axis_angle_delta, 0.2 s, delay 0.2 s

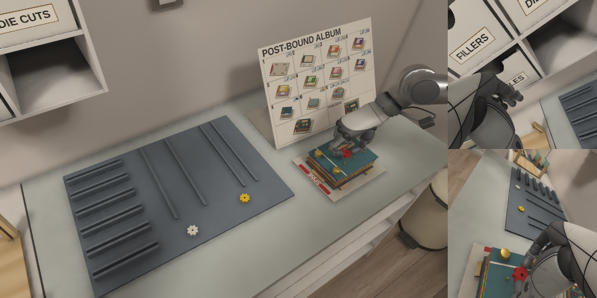R 449 -431 865, 1 0 -100, 53 84 0, 10, tips 17 32 122, 18 69 123, 7 47 74, -11 45 66. L 673 250 1166, 0 0 -100, -100 0 0, 104, tips 9 10 133, 25 -112 135, 7 -113 135, -11 -113 131. Base. Camera 253 168 1473, 51 -44 -74, -65 -76 0

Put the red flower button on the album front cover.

right position: -0.7 0.4 -0.8; rotation: -1.00 0.06 0.04 1.1; gripper: 0.0; thumb: -0.1 0.2 -0.1; index: 0.1 -0.3 -0.1; middle: 0.0 0.0 0.0; ring: 0.0 0.0 0.0
left position: 0.0 0.0 0.0; rotation: -0.79 -0.61 0.03 0.1
base: 0.0 0.0 0.0
